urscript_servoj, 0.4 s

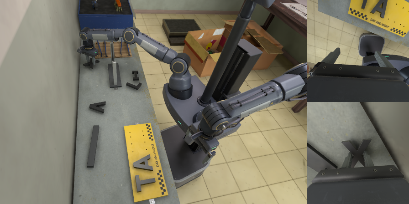R joints 47 62 9 26 -23 78 -83, 494 -664 38, 0 0 -100, 67 -75 0, 34. L joints -11 -10 -12 120 -23 72 8, 296 286 241, 0 0 -100, 0 -100 0, 110. Torso joints 502. Base. Camera 680 485 919, -37 -54 -75, -88 46 11
servoj([0.8186, 1.0840, 0.1556, 0.4603, -0.3960, 1.3653, -1.4561]) # right
rq_move(177) # right
servoj([-0.1982, -0.1815, -0.2014, 2.0900, -0.4076, 1.2563, 0.1332]) # left
rq_move(0) # left
set_torso([0.502])
set_base([0.000, 0.000, 0.0000])

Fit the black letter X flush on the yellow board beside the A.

servoj([0.7342, 0.8449, 0.1329, 0.8000, -0.3888, 1.2993, -1.2349]) # right
rq_move(206) # right
